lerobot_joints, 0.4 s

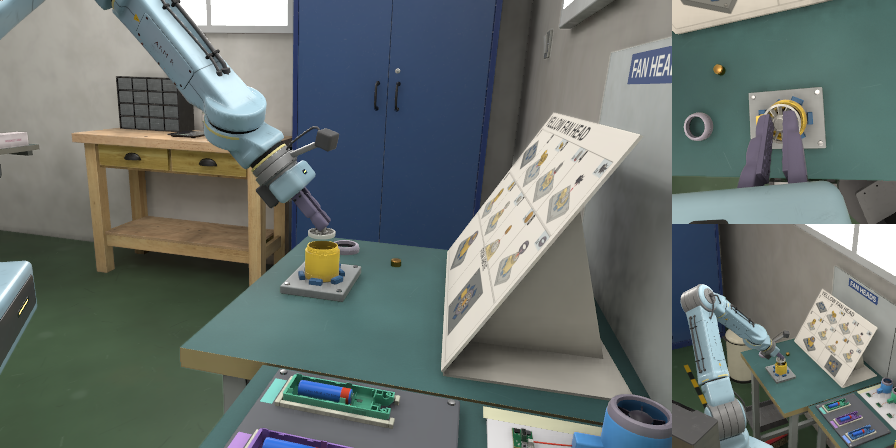R joints -56 46 -48 118 -6 -1 -120, 586 107 103, 59 -29 -75, -45 -89 -1, 11. Torso joints 500. Base. Camera 378 -584 298, 31 91 -27, 95 -31 3
{"j1.pos": -56.3, "j2.pos": 45.6, "j3.pos": -47.6, "j4.pos": 118.4, "j5.pos": -6.1, "j6.pos": -0.8, "j7.pos": -119.5, "grip.pos": 16, "t1.pos": 500.5, "forward.pos": 0.0, "left.pos": 0.0, "turn_left.pos": 0.0}

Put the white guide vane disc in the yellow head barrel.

{"j1.pos": -56.0, "j2.pos": 46.0, "j3.pos": -47.3, "j4.pos": 118.4, "j5.pos": -6.0, "j6.pos": -1.3, "j7.pos": -119.3, "grip.pos": 11, "t1.pos": 500.4, "forward.pos": 0.0, "left.pos": 0.0, "turn_left.pos": 0.0}
